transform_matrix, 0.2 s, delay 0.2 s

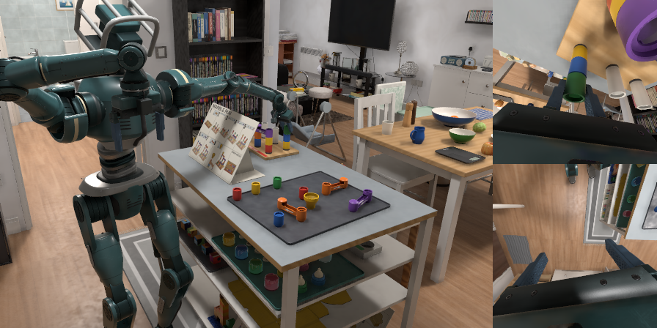R 443 -187 431, 0 0 -100, 0 100 0, 110. L 34 918 133, -1 49 -87, -100 -2 0, 35. Base. Camera 1341 -721 779, -65 66 -38, 71 70 1
right matrix: -1.000 0.001 0.000 0.443 0.001 1.000 0.001 -0.187 0.000 0.001 -1.000 0.431; gripper: 0.110
left matrix: 0.016 -1.000 -0.009 0.034 -0.870 -0.019 0.492 0.918 -0.492 0.000 -0.871 0.133; gripper: 0.035
base: 0.000 0.000 0.000

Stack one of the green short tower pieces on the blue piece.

right matrix: -1.000 0.001 0.000 0.443 0.001 1.000 0.000 -0.187 0.000 0.000 -1.000 0.431
left matrix: 0.017 -1.000 -0.010 0.034 -0.871 -0.020 0.492 0.918 -0.492 0.000 -0.871 0.130; gripper: 0.024
